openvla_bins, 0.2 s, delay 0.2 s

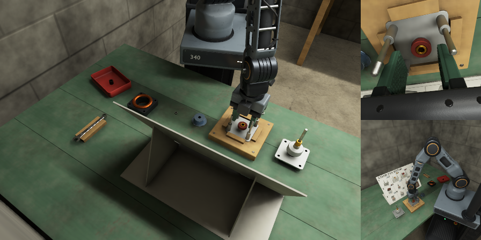R 198 -5 803, -1 68 74, 83 42 -37, 44. Base. Camera 1465, 1 -67 -74

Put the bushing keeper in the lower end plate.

126 112 112 127 128 128 162 128 128 128
